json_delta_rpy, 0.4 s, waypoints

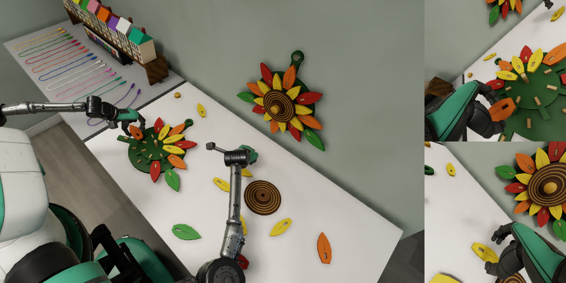R 672 -117 57, 0 1 -100, 96 29 0, 46, tips 14 16 124, 24 77 125, 7 77 125, -10 40 66, -22 40 59. L 478 317 60, 0 -2 -100, -100 9 0, 38, tips 15 -16 124, 24 -69 125, 6 -69 125, -10 -43 56, -22 -42 51. Base. Camera 246 -397 855, 43 44 -79, 71 -70 0

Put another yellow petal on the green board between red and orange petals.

{"right": {"position": {"x": 4.3, "y": -4.2, "z": -2.0}, "rotation": {"roll": -0.2, "pitch": -0.3, "yaw": 0.3}, "thumb": {"thumb_x": 0.1, "thumb_y": -0.1, "thumb_z": 0.0}, "index": {"index_x": 0.0, "index_y": 0.1, "index_z": 0.0}, "middle": {"middle_x": -0.1, "middle_y": 0.2, "middle_z": 0.0}, "ring": {"ring_x": 0.0, "ring_y": -0.1, "ring_z": -0.2}, "little": {"little_x": 0.2, "little_y": -0.1, "little_z": -0.4}}, "left": {"position": {"x": 18.3, "y": 12.9, "z": -6.0}, "rotation": {"roll": 0.4, "pitch": 0.2, "yaw": 10.1}, "grip": 0.25, "thumb": {"thumb_x": 0.6, "thumb_y": -13.8, "thumb_z": -2.0}, "index": {"index_x": -0.7, "index_y": 6.9, "index_z": -1.9}, "middle": {"middle_x": -0.2, "middle_y": 5.6, "middle_z": -1.8}, "ring": {"ring_x": -0.2, "ring_y": 0.2, "ring_z": -0.1}, "little": {"little_x": 0.5, "little_y": 0.4, "little_z": 0.2}}, "base": {"forward": 0.4, "left": 0.0, "turn_left": 0.0}}
